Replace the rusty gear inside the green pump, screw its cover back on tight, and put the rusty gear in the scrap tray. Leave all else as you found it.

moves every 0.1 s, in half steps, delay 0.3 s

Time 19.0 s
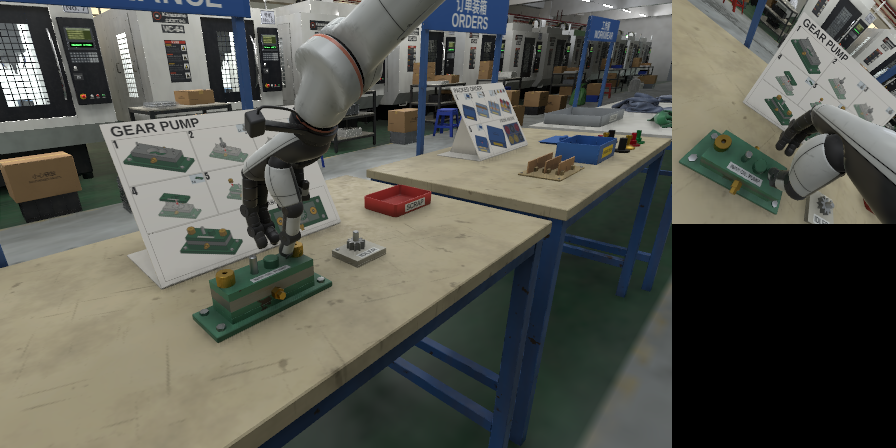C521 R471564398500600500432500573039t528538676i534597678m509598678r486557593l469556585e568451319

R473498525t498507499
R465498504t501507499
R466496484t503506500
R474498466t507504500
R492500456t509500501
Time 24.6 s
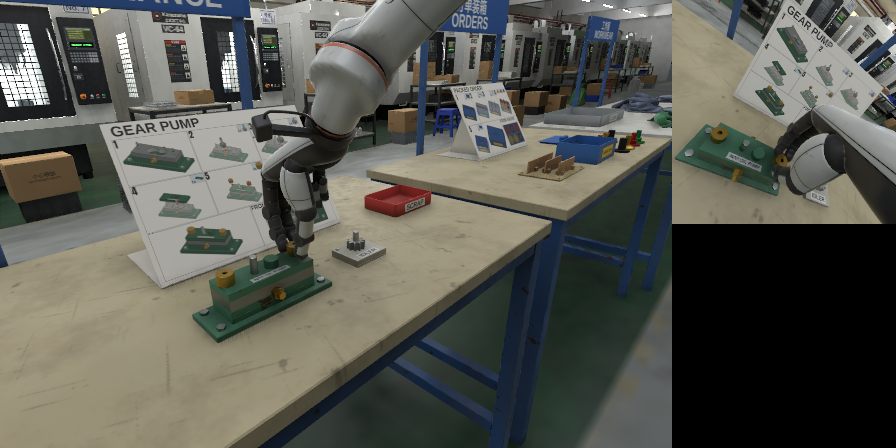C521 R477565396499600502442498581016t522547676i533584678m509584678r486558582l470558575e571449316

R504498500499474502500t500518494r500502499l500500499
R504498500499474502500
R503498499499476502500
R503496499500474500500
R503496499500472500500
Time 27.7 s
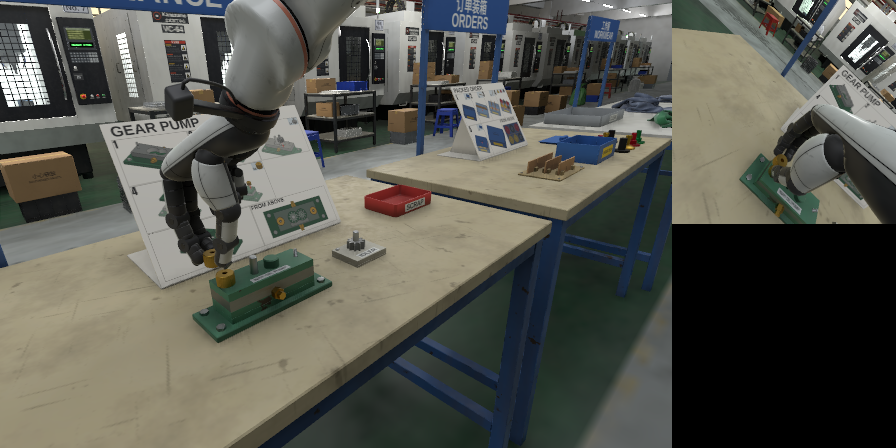C521 R450557371500600500419500559016t521547676i533584678m509585678r486561579l468559572e564451312

R476566471500512500500
R485564480502508501500
R492554489502504501500
R498538495499502502500
R502524496
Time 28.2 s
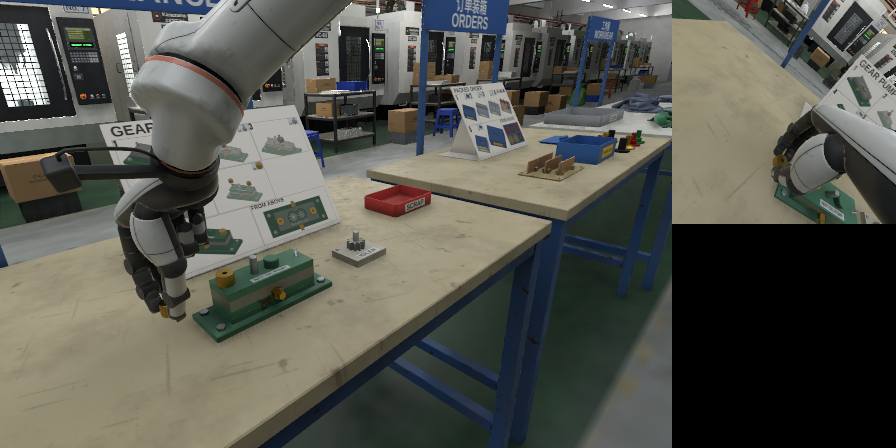C521 R439570361501600500430501572016t521547676i533584678m509585678r486561579l468559572e551458309

R503512499
R503506499
hold
hold
Rt500510498i500495499m500495498
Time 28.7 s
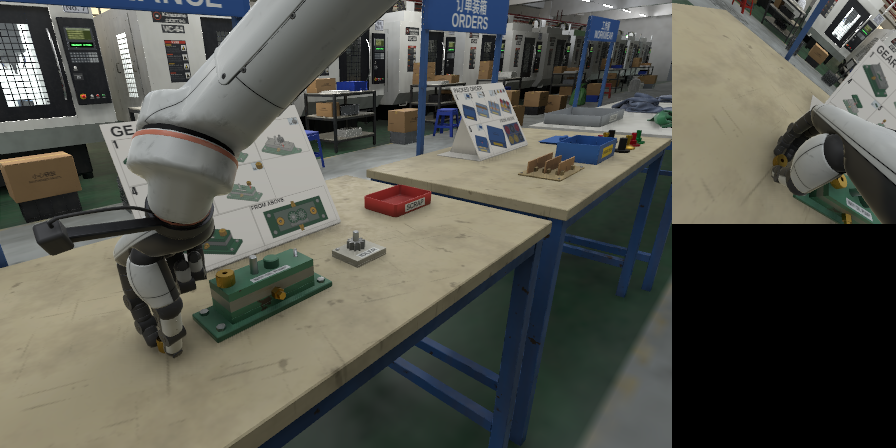C521 R437580359500600500432500573016t521547676i533583678m509585678r486561579l468559572e547462310

Rt500501500i500499500m500499500
Rt500499500i500501500m500501500
Rt500498500i499502500m500502500
Rt500498500i500503500
Rt500497500i500503500m500502500
Rt500495500i500504500m500503500
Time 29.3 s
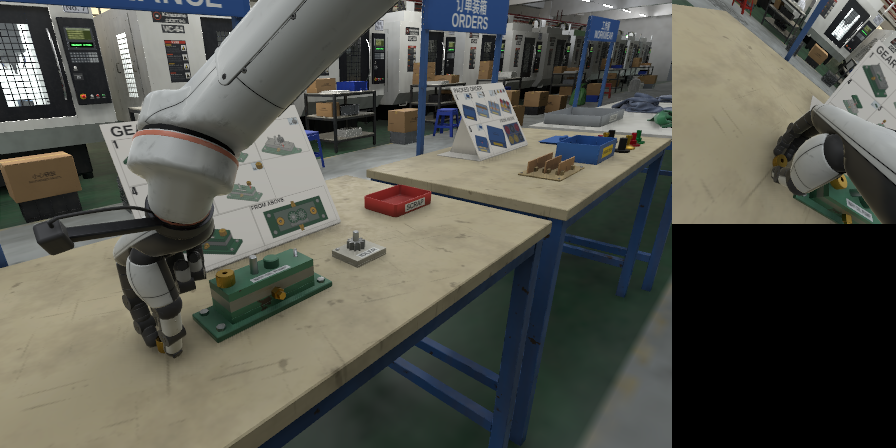C521 R437580359500600500432500573019t521545676i534584678m509586678r486561579l468559572e547462310

Ri500504500m500504500
Rt501495500i500504500
Rt501496500i500504500
Rt501496501
Rt500498501i500504501m500502500r500496511l501497509
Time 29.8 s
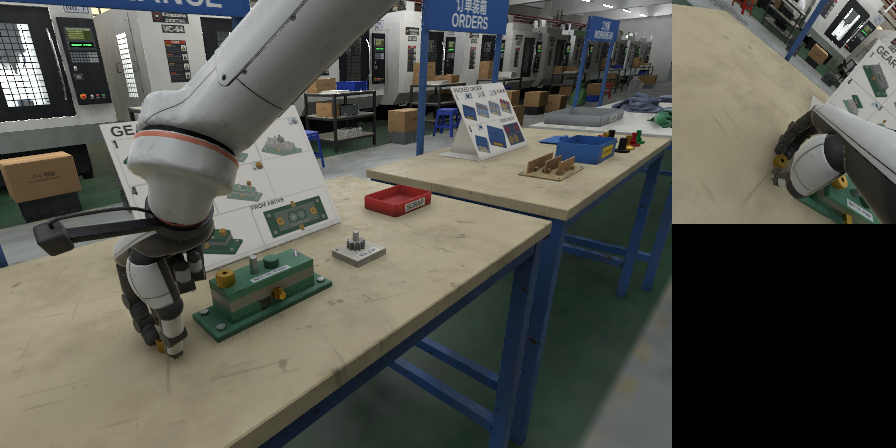C521 R437580359500600500432500573025t521543676i533588677m509590678r486561579l468559572e547462310

Rt501503500i500500501m500499500r500496514l502496512
Rt501510498i500496499m500495498r500498508l501498507
Rt502518495i499492498m500491497r500501497l501501498
R504502500t501514496m500494498r500500497l500502496
R504494500t500503499i500499500m500499500l501500500
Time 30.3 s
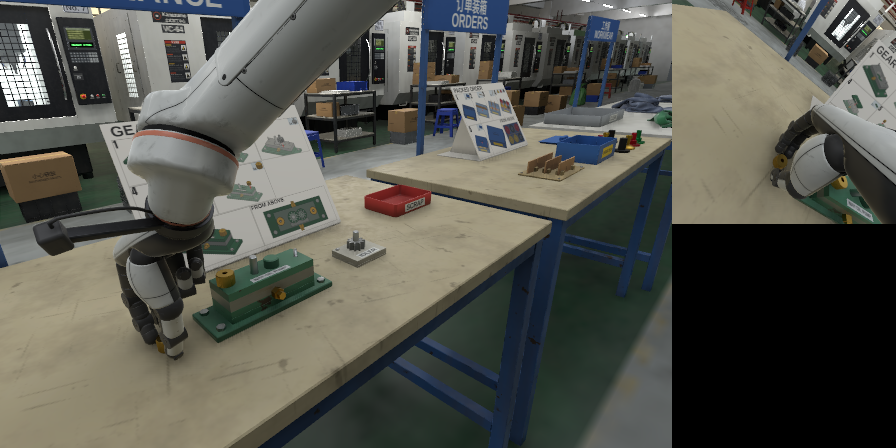C521 R437580359500600500432500573028t521542676i533591678m509591677r486557591l470556582e547462310

R506480501500502500500t499493502i501504501m500505501r500500503l501498504
R509458504500506500500t499490502i501506501m500506501r500501505l500498505
R512436508500512500500t499490502i500506501m500506501r500500503l500499504
R518418513500520500500t499494501r500500503
R527414522501534498500t500498500i500501500r500499502
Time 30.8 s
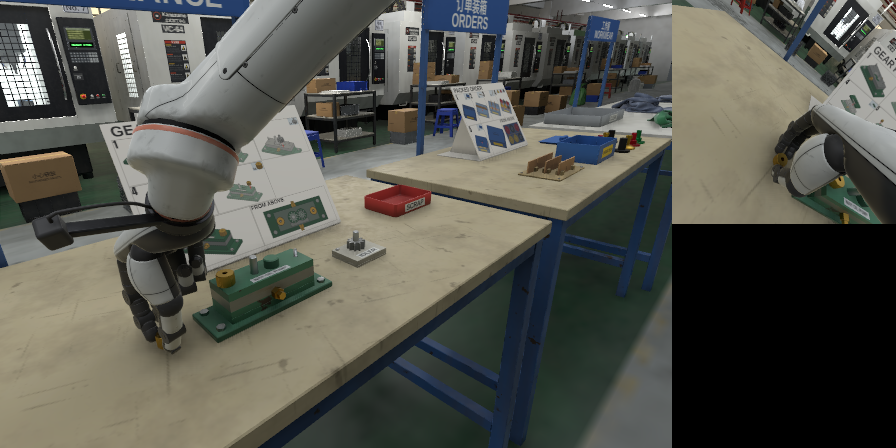C521 R438578359500600500433500574023t522546675i533590677m509590677r486558589l470556581e547461310

R540422532501548498500
R550442539501558498500
R555464543501564498500
R546486539500558496500
R534502527500542496500
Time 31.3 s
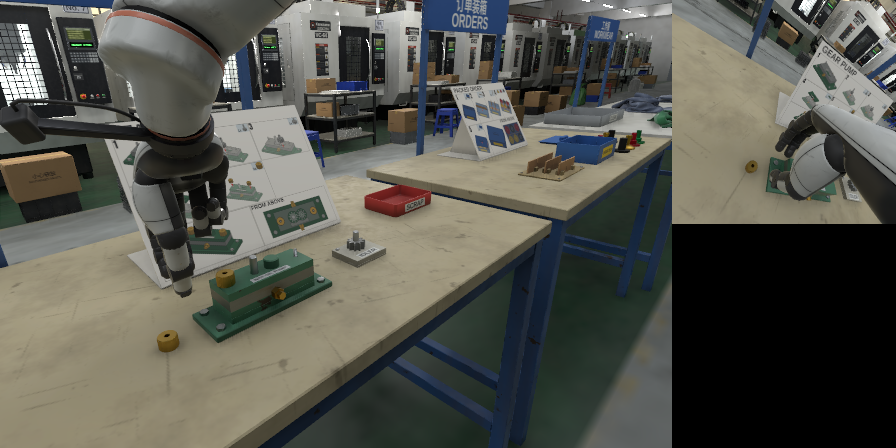C521 R445558365499600500460500591035t521539676i534594678m509594678r486557594l470555584e554455307

R522506515502524496500
R512504508
R504502502501502498500
hold
hold
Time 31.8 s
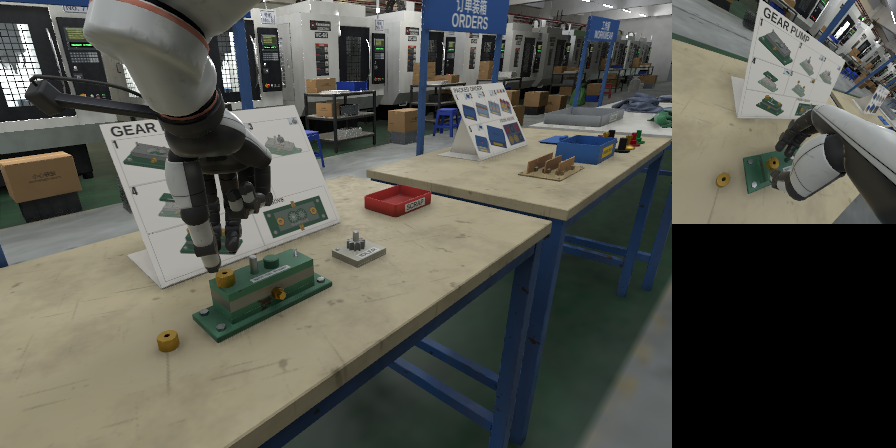C521 R454556373499600500498500600035t521539676i534594678m509595678r486557594l470555584e553457308

hold
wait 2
R504504502
R503510504t501507499i499496499m500496499r500500499l501500499
R504522506t500501500i500498500m500498500r499500500l501500500
R503528508t500506499i500497499m500497499r500500499
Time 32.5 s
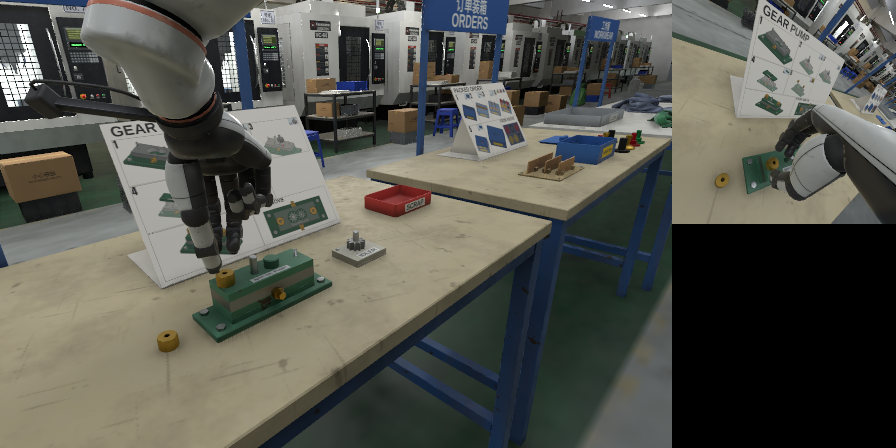C521 R454556373500600500498500600035t521539676i534594678m509595678r486557594l470555584e552457308

R504530506t501515496i499493498m500493497r500501496l500501497
R504524502t500502501i500497501m500497501r500500501l500500501
R503514499t499499501i500499501m500498501l500500501
R502508501t499491502i501500501m500499502
Ri500495500m500495500
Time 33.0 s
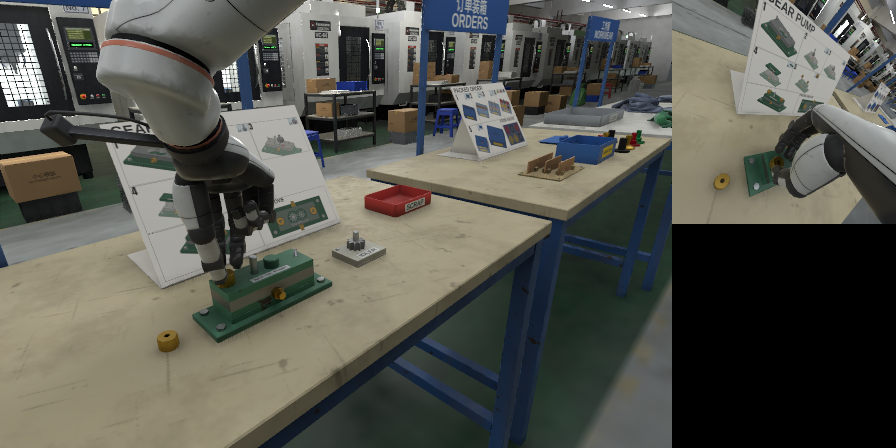C521 R454563375500600500498500600017t522549674i533588676m509588676r486558591l470556583e550459310

Ri500496500
Ri500496500m500495500
Rt501501500i500499500m500499500
Rt501509499i499496499m500496498r500500498l501500498
Rt502519495i498492497m499492496r500500496l501500496
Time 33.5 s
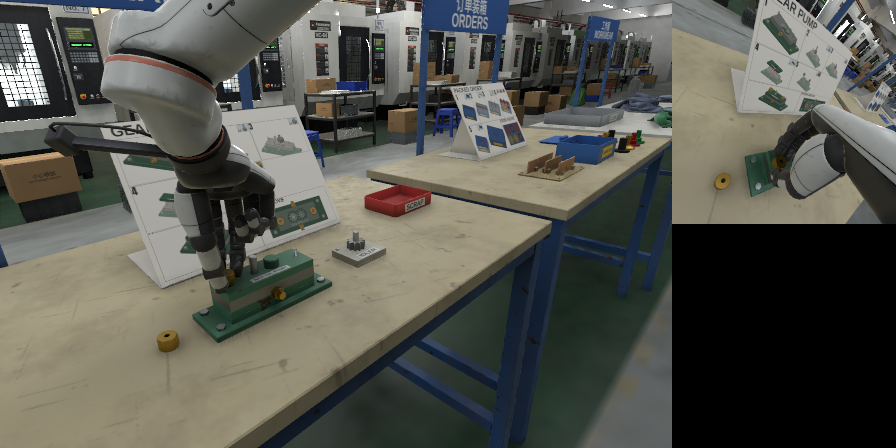C521 R454565375500600500498500600023t521541676i534585678m509585678r486557594l470555585e549460310

Rt503527491i498487495m499487493r500500496
Rt502526491i498486495m499487494r500500496l501501496
Rt502522493i498487496r500500496l501501496
R503496499500490500500t501518495i498489497m500489496r500500496
R503498499500478500500r500501496l500501497
R503498499499460502500t502520494i498489496r500501496l500501497
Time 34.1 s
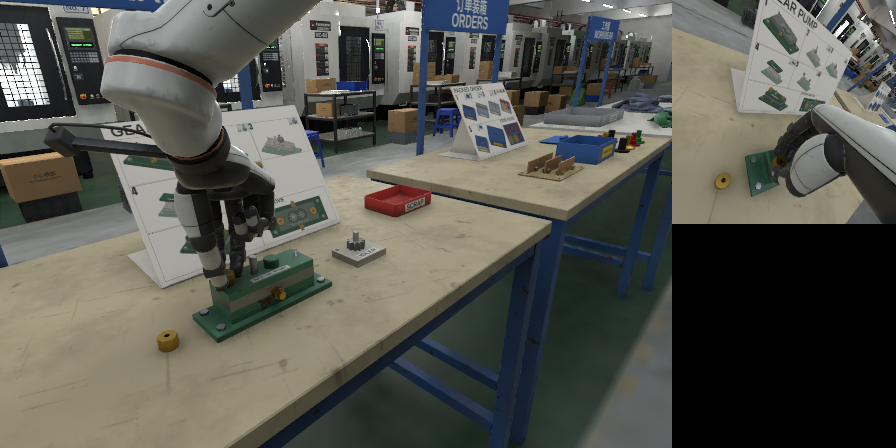C521 R454565375500600500498500600015t522547675i534583677m508583677r486557590l470556581e549460310

R503498499499444502500t502524492i498487495m499487494r500501496l500501497
R504498497499436502500t503527491i497486495m499486494r500501496l500501497
R504498497499434502500t503529489m499486493
R505498498499442502500t503528490i497486495r499502498l500501498
R504498500499452502500i497485494r499502498l500501499
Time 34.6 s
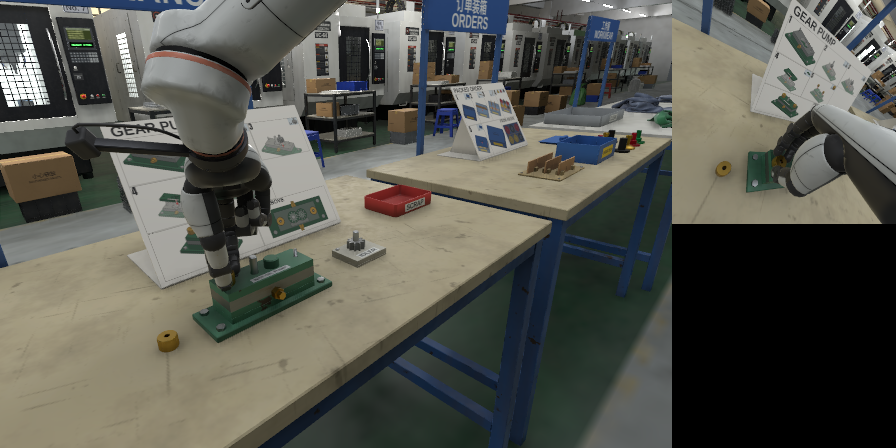C521 R454565375501600500470500595015t521546676i534582678m509583678r486558583l470558575e555456310

R504498500497458501500
R504498500497462501500r500502499
R504498500498466504500
R504498500498472504500
R504498500499478502500
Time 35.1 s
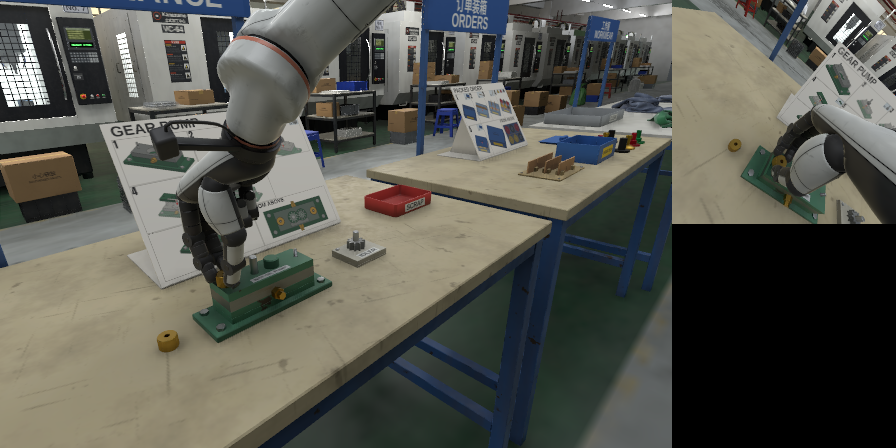C521 R454565375501600500426501567015t522547676i533583678m508583677r486560580l469559572e562452313

R503498499499484502500
R503496499497490501500
Rt500524492i498487495m500488495
Rt500518494i498489496m500490496r499501499l500500499
hold
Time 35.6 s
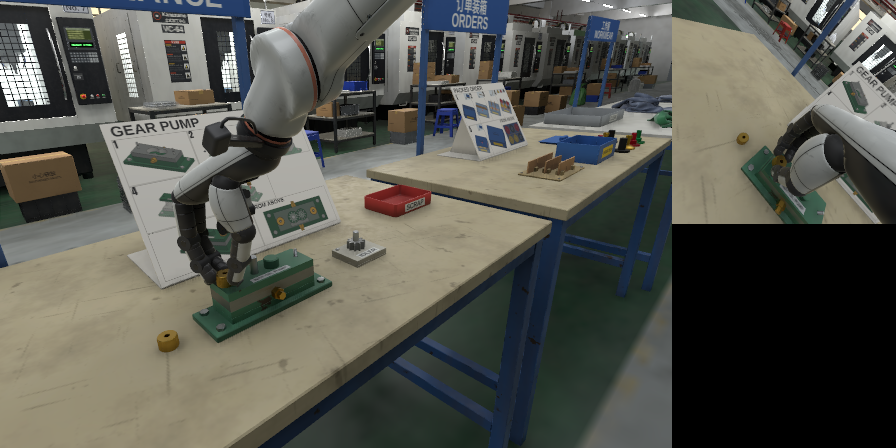C521 R454565375500600501412500547015t522547676i533583678m508583677r486561580l469559572e563452315

Rt500518494
Rt500513496i499493497m500493497l501500500
Rt500504499i500498499m500498499
Rt500499500i500501500m500501500l500500501
Rt500499500i500501500m500501500
R503498499t500498500i500502500m500502500
Rt500498500i500502500m500502500l501500500
Rt500494500i500508500m500508500r500499502l501499502
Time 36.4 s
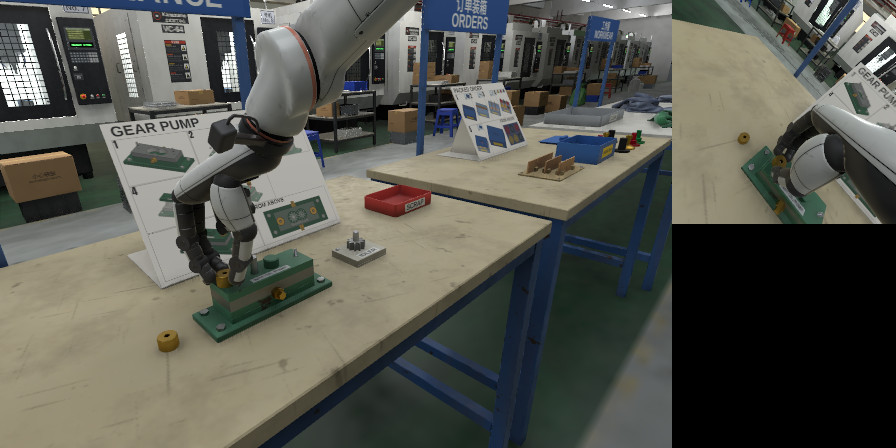C521 R454565375500600500411500546019t522545676i534585678m508585678r485562579l468559572e563452316

Rt500491500i500511500m500513499r501497508l502498504
Rt500493501m500510500r501498505l502497508
Rm501505500r500497509l501499505
Rr500498507l500499503
R502498501r500499507l500500502
R502498501500504500500r500500503l500500502
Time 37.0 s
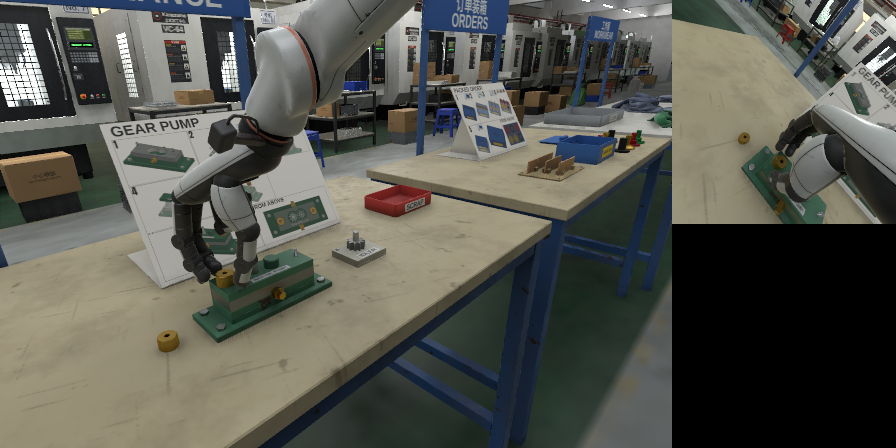C521 R454565375500600500411500546040t522536676i534596678m508597678r486559585l469556578e563452316

R501498503500510500500r500500502l501500502
R498496504502516501500l501500502
R495496506502524501500l501500502
R495498506500530500500l500500502
R494498508501530498500
